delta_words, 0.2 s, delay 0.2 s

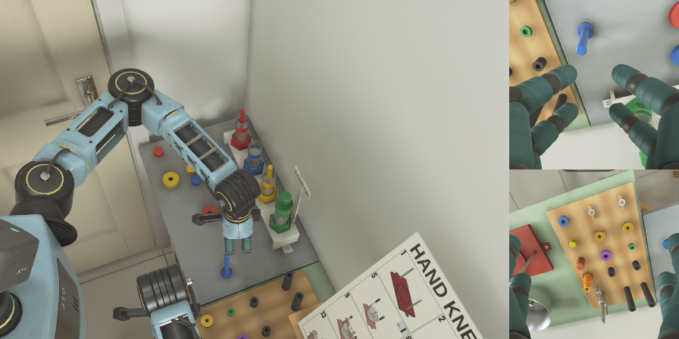R -98 1026 269, 0 100 0, -8 0 100, 112, tips 19 -66 131, 19 66 131, -19 66 131, -19 -66 131. L 15 1122 499, 0 100 1, -12 -1 99, 27, tips 19 21 131, 19 -21 131, -19 -22 131, -19 21 131. Base. Camera 1308, 4 85 52, 100 -5 0

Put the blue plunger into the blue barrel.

R right 0 tipaway 0i500500500m500500500 L left 2 down 35 near 14 tipnear 1 close 1i500500500m500500500r500499500 B500500500
